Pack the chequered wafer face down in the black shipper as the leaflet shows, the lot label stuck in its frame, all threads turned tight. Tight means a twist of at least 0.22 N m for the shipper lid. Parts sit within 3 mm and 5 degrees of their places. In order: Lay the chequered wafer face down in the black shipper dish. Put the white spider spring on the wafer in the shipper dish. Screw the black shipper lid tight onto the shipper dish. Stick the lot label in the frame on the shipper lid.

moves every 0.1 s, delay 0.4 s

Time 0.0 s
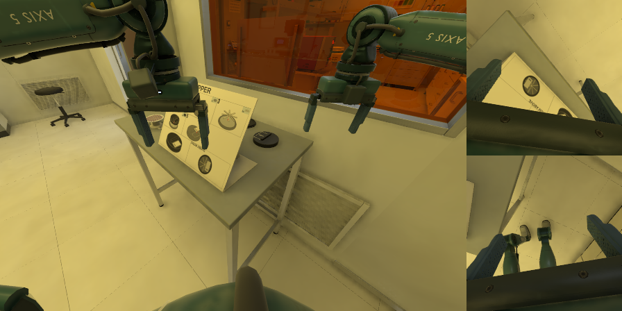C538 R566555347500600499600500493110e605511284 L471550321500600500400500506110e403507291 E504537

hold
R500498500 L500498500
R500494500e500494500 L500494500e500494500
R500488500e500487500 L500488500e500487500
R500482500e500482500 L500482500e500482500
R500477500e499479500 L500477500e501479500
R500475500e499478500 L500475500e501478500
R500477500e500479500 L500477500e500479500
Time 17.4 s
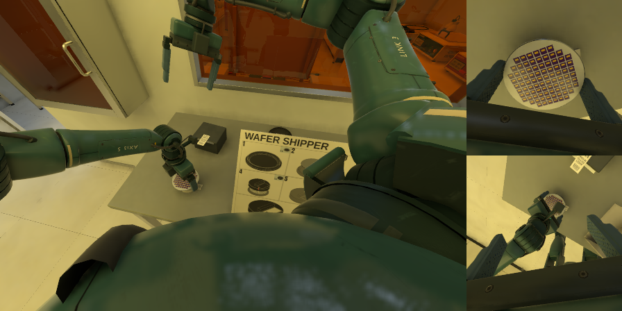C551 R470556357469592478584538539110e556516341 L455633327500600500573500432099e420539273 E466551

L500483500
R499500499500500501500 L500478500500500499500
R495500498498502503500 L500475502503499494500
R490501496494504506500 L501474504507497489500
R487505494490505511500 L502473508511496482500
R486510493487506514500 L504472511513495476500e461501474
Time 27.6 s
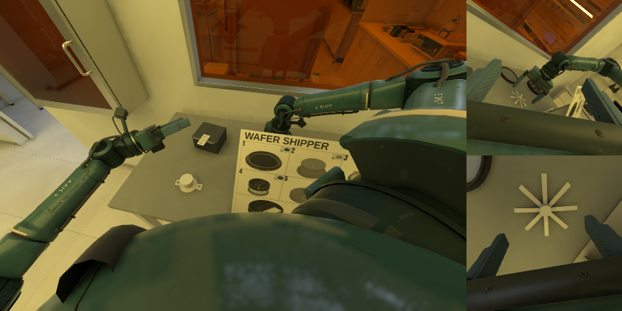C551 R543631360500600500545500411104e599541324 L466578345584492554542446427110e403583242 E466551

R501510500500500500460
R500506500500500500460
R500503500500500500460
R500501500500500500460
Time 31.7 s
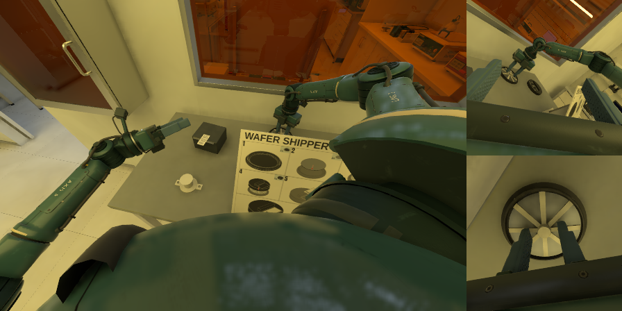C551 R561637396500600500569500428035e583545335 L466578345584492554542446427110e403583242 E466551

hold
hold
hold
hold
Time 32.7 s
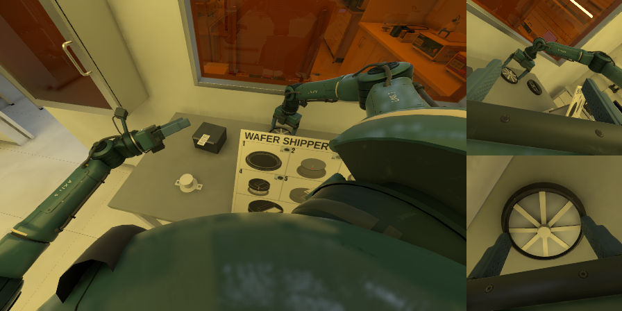C551 R561638396500600500569500428095e583545335 L466578345584492554542446427110e403583242 E466551

R535487469500478500500
R540488468500478500500
R542488470500481500500
R542488472500484500500
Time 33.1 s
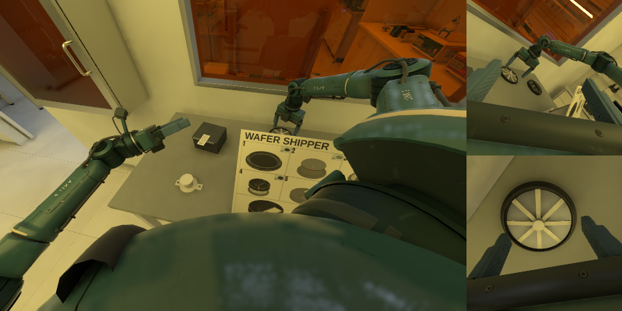C551 R564631393501600500575500434095e588543332 L466578345584492554542446427110e403583242 E466551

R543490473499485500500
R545494474499486500500
R538502478500489500500e515503471
R526511485500493500500
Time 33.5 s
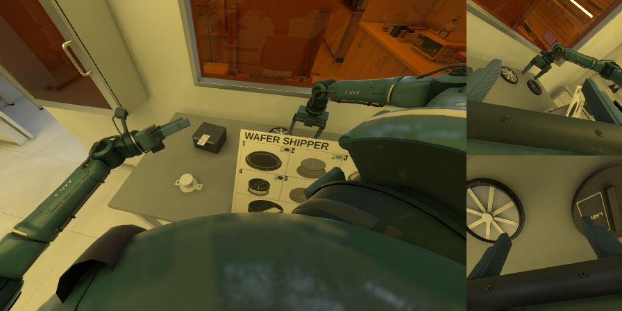C551 R581626379500600501591500460095e605540318 L466578345584492554542446427110e403583242 E466551

R514513493500496499500
R506507497
hold
hold
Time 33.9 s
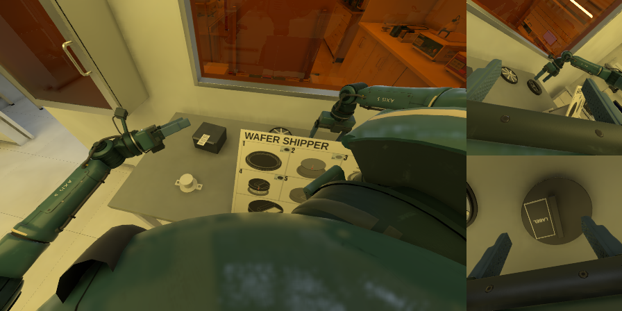C551 R598625369500600500597501478095e615540303 L466578345584492554542446427110e403583242 E466551

hold
R501508500500500500460
R503516500500500500460
R503518500500500500460
R501515500500500501460
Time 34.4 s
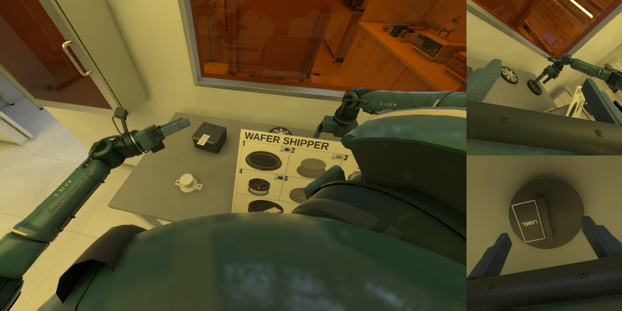C551 R601627368501600500598500480095e616541301 L466578345584492554542446427110e403583242 E466551

R500510500500500500460
R500505500500500500460
R500503500500500500460
R500501500500500500460
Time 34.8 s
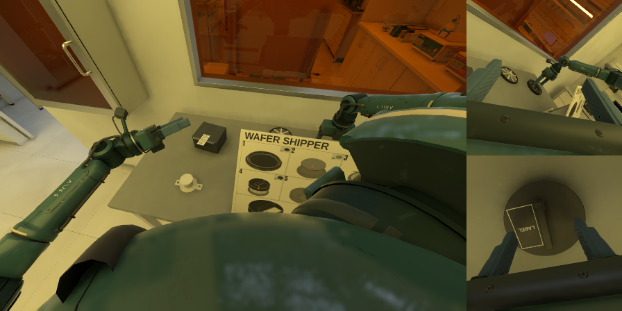C551 R602633368500600500598500480072e615541304 L466578345584492554542446427110e403583242 E466551

R500500500500500500463
hold
hold
hold
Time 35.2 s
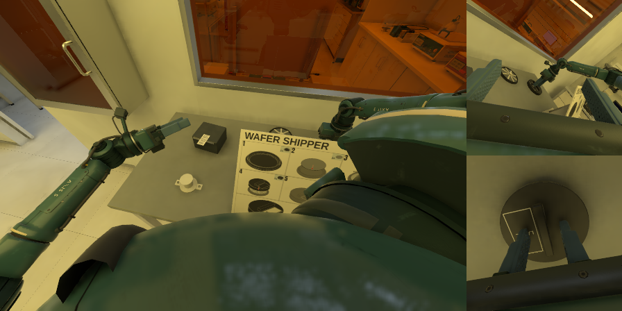C551 R602636368500600500598500480036e614541305 L466578345584492554542446427110e403583242 E466551

R500487500
R496475501
R479472509500501500500
R461475518500502500500
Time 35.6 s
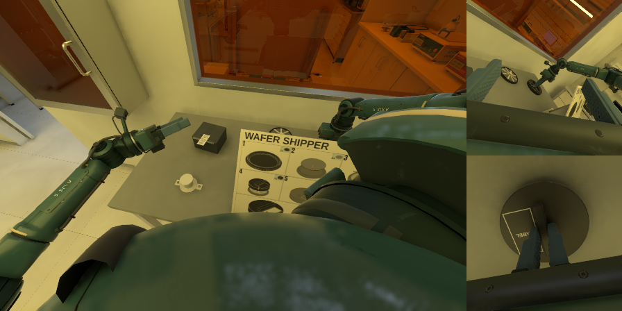C551 R602636368500600500598500480011e614541305 L466578345584492554542446427110e403583242 E466551

R450485524500503500500
R446495527500503500500
R448503530500505500500
R456508532500506500500e466498541
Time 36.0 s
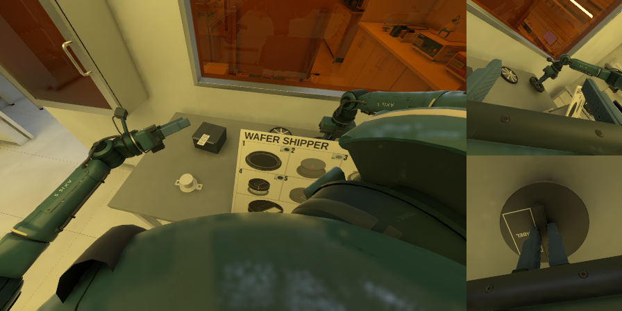C551 R598627369500600500598500479011e615540304 L466578345584492554542446427110e402583242 E466551

R483510525500506500500
R508509517501505500500
R514507507
R506502502500501501500
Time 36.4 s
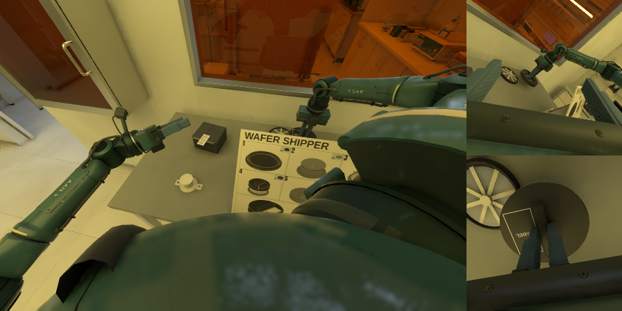C551 R576624381500600500597500474011e605540318 L466578345584492554542446427110e403583242 E466551

hold
hold
R489500506
R477501512
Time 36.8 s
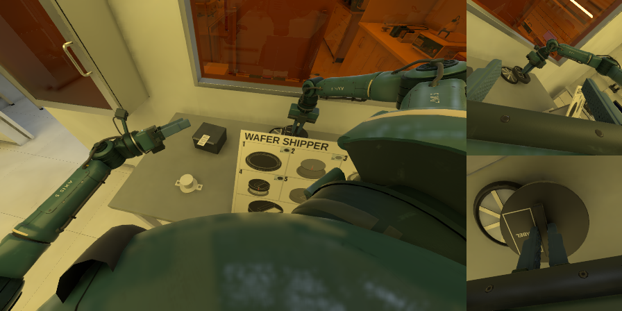C551 R573629389500600500595500467011e597541325 L466579345584492554542446427110e403583242 E466551

R471503514
R473505514
R482508510
R491510505
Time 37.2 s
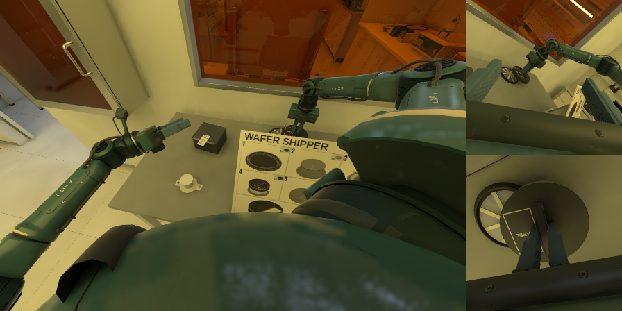C551 R572629390500600500594500467011e596541327 L466579345584492554542446427110e403583242 E466551

R497509501
R499507500
R500504500
hold
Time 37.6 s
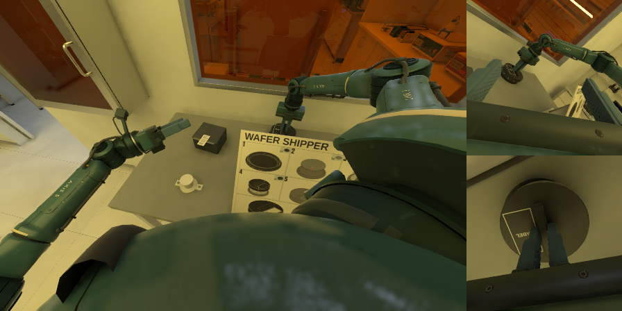C551 R561631395500600500594500467011e587543333 L466579345584492554542446427110e403583242 E466551

hold
hold
R501501500500504500500
R501504500500511500500
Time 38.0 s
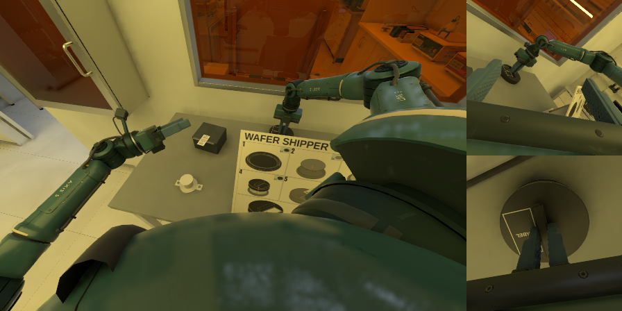C551 R560634395500600500594500467011e585544334 L466579345584492554542446427110e403583242 E466551

R500506500500523500500
R500508500500536500500
R500510500499543500500
R500512500499547500500
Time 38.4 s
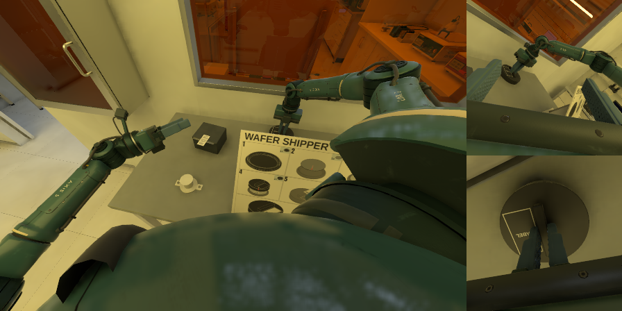C551 R560635395500600500594500465011e585545334 L466579345584492554542446427110e403583242 E466551

R500513500500547500500
R500513500500547501500
R500513500499547501500
R500513500499547500500
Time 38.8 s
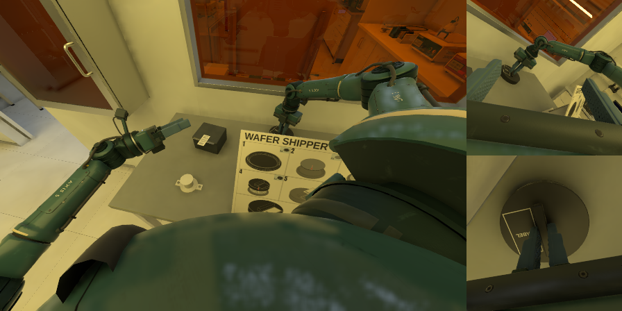C551 R561635396500600500572500431011e585545335 L466579345584492554542446427110e403583243 E466551

R500514500499547500500
R500514500499547500500
R500513500499547500500
R500513500500546500500
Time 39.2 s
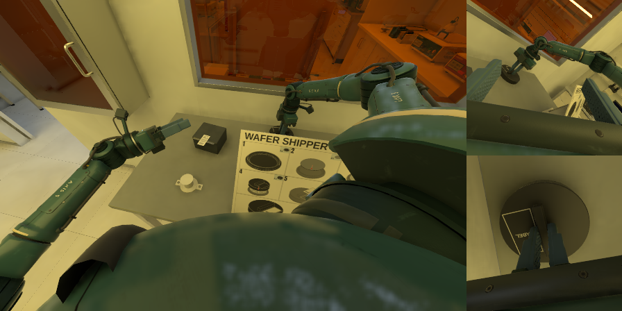C551 R561635396500600501510501400011e585545335 L466579345584492554542446427110e403584243 E466551

R500513500500544500500
R500514500500539500500
R500514500499533501500
R500514500499525501500
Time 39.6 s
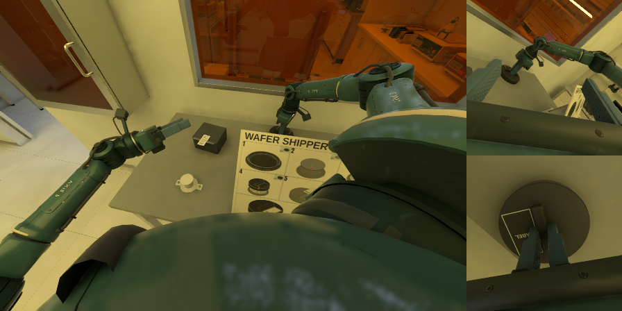C551 R561636396500600500443500418011e584546335 L466578345584492554542446427110e403583243 E466551

R500514500500518500500
R500514500500515500500
R500514500499514500500
R500515500499513500500
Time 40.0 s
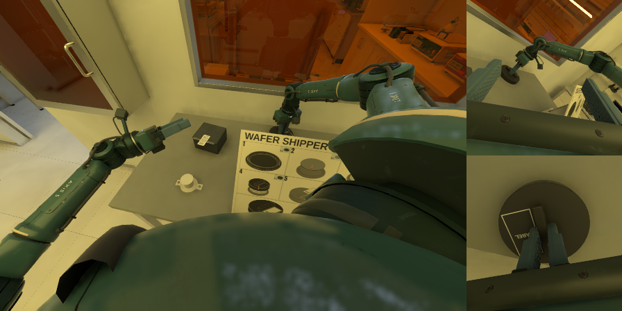C551 R561636396500600500404500472011e584546335 L466578345584492554542446427110e403583243 E466551

R500515500500513500500
R500514500500514500500
R500514500499514501500
R500515500499513501500
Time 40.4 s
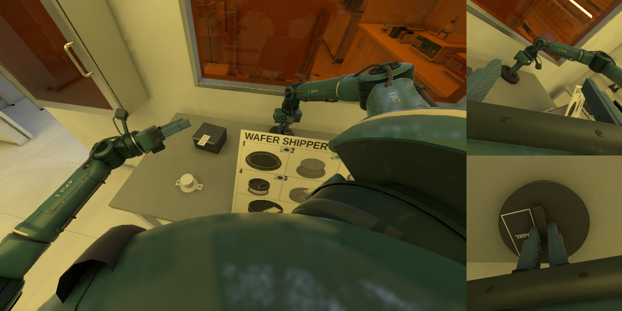C551 R561636396500600500400500497011e584546336 L466578345584492554542446427110e403583243 E466551

R500515500500510500500
R500514500500507500500
R501503502499498500500
hold
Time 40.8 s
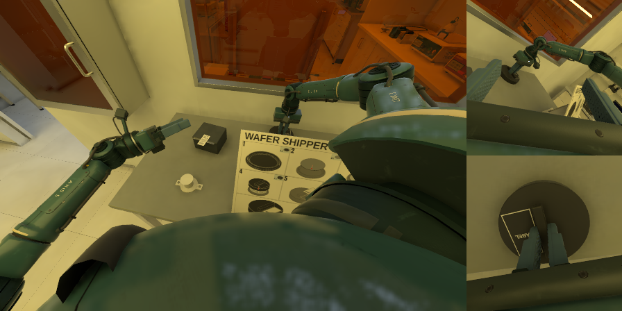C551 R561636396500600500401500516011e584546335 L466578345584492554542446427110e403583243 E466551

R500503501
hold
hold
R500502499500500500540
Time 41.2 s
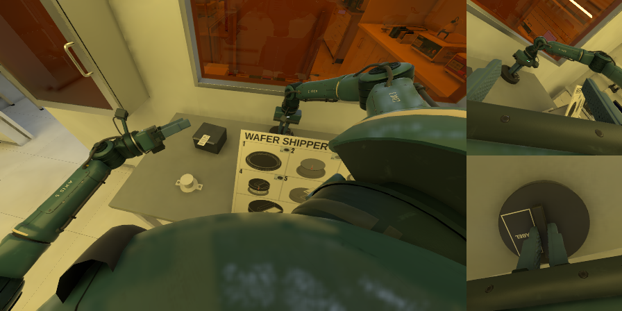C551 R561636396501600500403500523011e584545335 L466578345584492554542446427110e403583242 E466551

R500501499500500500540
R500501499500499500540
R500499500500499500540
R500489500500500500535
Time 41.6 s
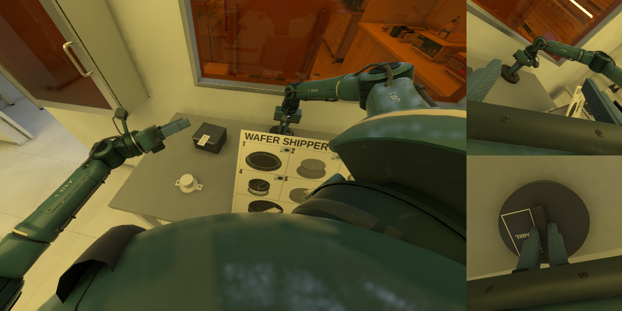C551 R561636396500600500402500522011e584545335 L466578345584492554542446427110e403583242 E466551

R497477499501499500500 L500498500
R483467493504495498500 L499490499
R469463487507490496500 L498482498
R457469482510486493500 L497477497
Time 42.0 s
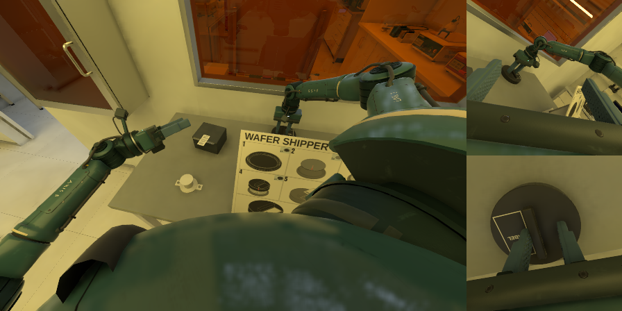C551 R561636396501600500402501522039e584545334 L466578345584492554542446427110e403583242 E466551

R452479480512484492500 L497476497
R448485479513483490500 L498474498
R447489479512482489500e477493514 L498475498
R446491479512481487500e466492519 L498474498
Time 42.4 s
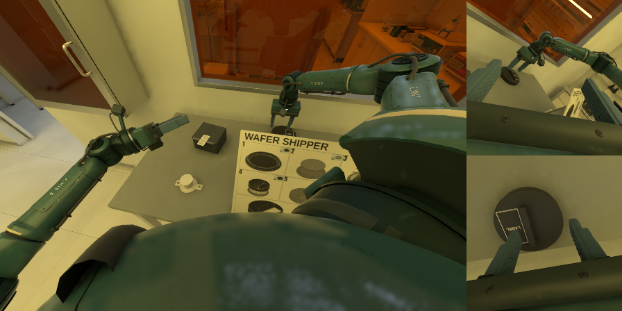C551 R555625394502600504401502516065e589540331 L465575345584492554542446427110e401581242 E466551

R446493479512481485500e457492521 L499474498
R446495479513482484500 L499475499
R447497479512482483500 L499475500
R447498479511482480500 L500475500
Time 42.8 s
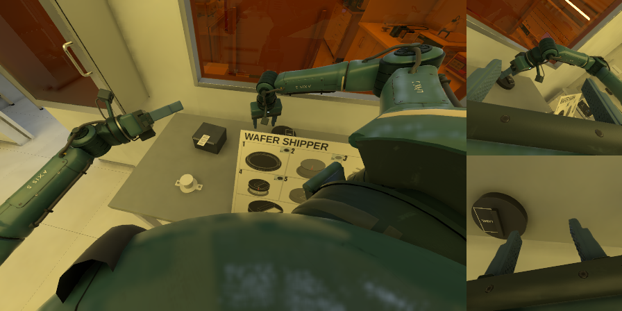C551 R535616385512596524401514494065e585537334 L464565344584492554542446427110e397576242 E466551

R446499479512482478500 L501475500
R446500479512483476500e416505499 L502476500
R447501479511484474500e416508489 L502477501
R446501479511485472500e415513477 L503477502
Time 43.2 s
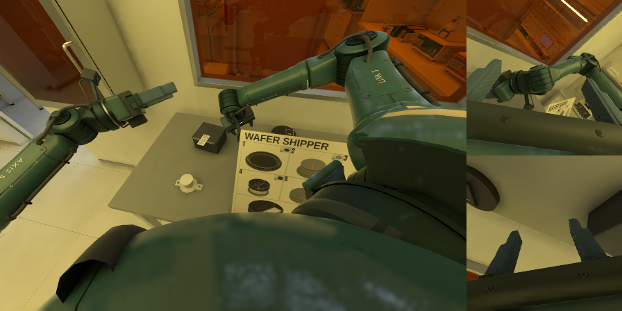C551 R511612376523585547412539472065e563534343 L464553343584492554542446427110e394569243 E466551

R447503479511485471500 L504478503
R457505483509489474500 L503483503
R469506487506493480500 L503488503
R483504493503496489500 L503493502
